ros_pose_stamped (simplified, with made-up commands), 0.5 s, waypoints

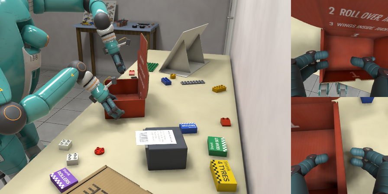R 485 -142 25, 68 -1 -74, 2 -100 3, 43, tips 0 -31 130, 12 29 131, -12 29 130. L 489 51 124, 35 -12 -93, 5 -99 15, 43, tips 0 31 130, 12 -29 130, -12 -29 131. Base. Camera 505 -1075 498, 7 91 -40, 100 -7 1
right_pose: {position: {x: 0.4848, y: -0.1421, z: 0.0255}, orientation: {x: 0.932, y: 0.017, z: 0.362, w: 0.011}}
right_gripper: {position: 0.0432}
right_thumb: {thumb_x: 0.0000, thumb_y: -0.0310, thumb_z: 0.1300}
right_index: {index_x: 0.0115, index_y: 0.0292, index_z: 0.1305}
right_middle: {middle_x: -0.0115, middle_y: 0.0293, middle_z: 0.1304}
left_pose: {position: {x: 0.4889, y: 0.0512, z: 0.1237}, orientation: {x: 0.982, y: 0.037, z: 0.174, w: 0.068}}
left_gripper: {position: 0.0431}
left_thumb: {thumb_x: 0.0000, thumb_y: 0.0308, thumb_z: 0.1298}
left_index: {index_x: 0.0115, index_y: -0.0293, index_z: 0.1305}
left_middle: {middle_x: -0.0115, middle_y: -0.0295, middle_z: 0.1307}
base: {forward: 0.0000, left: 0.0000, turn_left: 0.000}

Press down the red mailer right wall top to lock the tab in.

right_pose: {position: {x: 0.4759, y: -0.1413, z: 0.0898}, orientation: {x: 0.971, y: 0.027, z: 0.236, w: -0.006}}
right_gripper: {position: 0.0431}
right_thumb: {thumb_x: 0.0000, thumb_y: -0.0309, thumb_z: 0.1300}
right_index: {index_x: 0.0115, index_y: 0.0293, index_z: 0.1304}
right_middle: {middle_x: -0.0115, middle_y: 0.0294, middle_z: 0.1303}
left_pose: {position: {x: 0.4811, y: 0.0548, z: 0.1056}, orientation: {x: 0.995, y: 0.032, z: 0.098, w: 0.010}}
left_gripper: {position: 0.0430}
left_thumb: {thumb_x: 0.0000, thumb_y: 0.0304, thumb_z: 0.1297}
left_index: {index_x: 0.0115, index_y: -0.0299, index_z: 0.1310}
left_middle: {middle_x: -0.0115, middle_y: -0.0293, middle_z: 0.1307}
base: {forward: -0.0002, left: -0.0002, turn_left: 0.000}
